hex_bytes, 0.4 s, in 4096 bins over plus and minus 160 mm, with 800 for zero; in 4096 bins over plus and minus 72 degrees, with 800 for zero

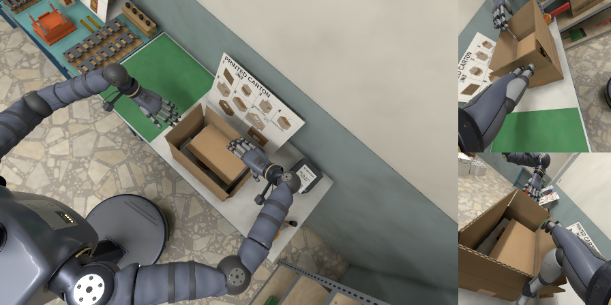R 164 898 222, -18 97 19, -68 -26 69, 96, tips 15 -37 106, 21 129 107, 4 131 108, -13 131 104, -31 125 83. L -186 930 411, -4 100 1, -93 -4 35, 30, tips 56 -104 74, 27 -143 97, 5 -154 101, -18 -145 97, -40 -122 85. Base. Camera 1969, 12 95 28, 99 -13 0

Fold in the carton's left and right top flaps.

7B19598778008008000008008008008008008008008008008008008008008008008B26237917BE7FC7FEAFF80080080080080080080080180E800800800800800800800800800
